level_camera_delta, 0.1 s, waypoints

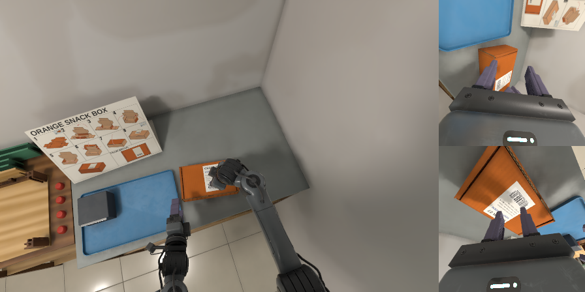R -16 856 204, -25 96 13, -37 3 -93, 36. L -157 824 84, -12 53 84, -8 -85 52, 60. Base. Head 12 68. Camera 977, 0 93 38, 100 0 0

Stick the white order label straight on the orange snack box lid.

R537474506500500500531 L501500500500500501533 B500500500 E499500
